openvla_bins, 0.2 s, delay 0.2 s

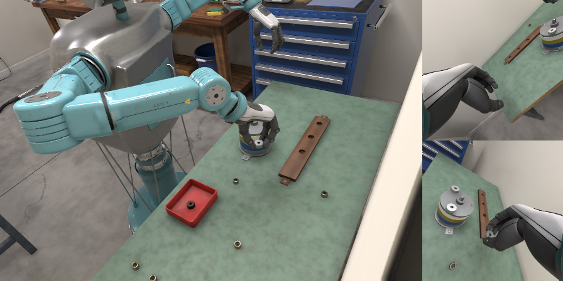R 115 3 709, 14 75 65, 93 -33 18, 15, tips 15 33 124, 24 61 125, 7 63 125. L 192 -317 991, 14 75 65, -79 -32 53, 30, tips 15 -24 125, 23 -70 126, 6 -69 125. Base. Camera 606, -14 -75 -65

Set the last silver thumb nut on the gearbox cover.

134 111 140 119 80 86 0 128 128 128 128 128 128 128 128 128 128 128 128 128 128 128 81 128 128 128 128 128 128 128 128 128 128 128 128
